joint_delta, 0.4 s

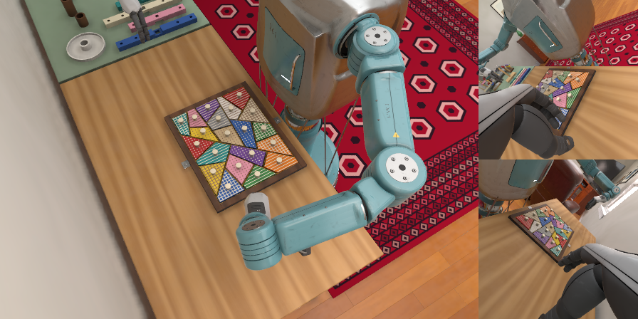R joints 68 68 -52 92 114 -87 -68, 451 -342 183, 0 0 -100, 0 100 0, 96, tips 15 -12 123, 21 106 124, 4 106 125. L joints 92 64 -83 73 123 -101 -102, 450 398 182, 0 0 -100, 42 91 0, 25, tips 15 -27 125, 21 -67 126, 4 -66 126. Torso joints 287. Base. Camera 614 622 986, -22 -42 -88, -87 49 -1

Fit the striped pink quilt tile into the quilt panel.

done
